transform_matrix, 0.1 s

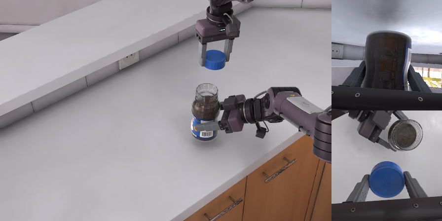R 631 -170 1143, 7 4 -100, 89 46 8, 64. L 654 -81 999, 91 -17 -38, 19 98 2, 73. Camera 613 961 1949, 11 -74 -66, -99 -11 -4
right matrix: -0.457 0.887 0.067 0.631 0.889 0.456 0.035 -0.170 0.001 0.076 -0.997 1.143; gripper: 0.064
left matrix: -0.375 0.187 0.908 0.654 0.088 0.982 -0.166 -0.081 -0.923 0.018 -0.385 0.999; gripper: 0.073

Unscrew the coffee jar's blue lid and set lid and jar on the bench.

right matrix: -0.428 0.903 0.036 0.631 0.904 0.427 0.018 -0.210 0.001 0.040 -0.999 1.109; gripper: 0.054
left matrix: -0.397 0.188 0.898 0.654 0.078 0.982 -0.171 -0.082 -0.914 0.002 -0.405 0.977; gripper: 0.064
